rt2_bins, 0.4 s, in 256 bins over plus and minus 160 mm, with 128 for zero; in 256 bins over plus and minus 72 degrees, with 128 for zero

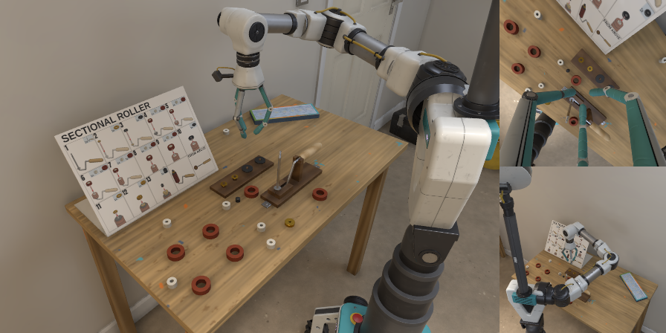R 509 -162 992, -1 0 -100, -20 -98 0, 31, tips 0 -23 198, 19 11 197, -18 11 197. Base. Camera 240 731 1555, 23 -77 -59, -96 -29 1

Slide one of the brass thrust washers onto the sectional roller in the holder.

0 151 122 58 128 127 149 237 128 131 127 123 125 127 133 125 127 128 128 128
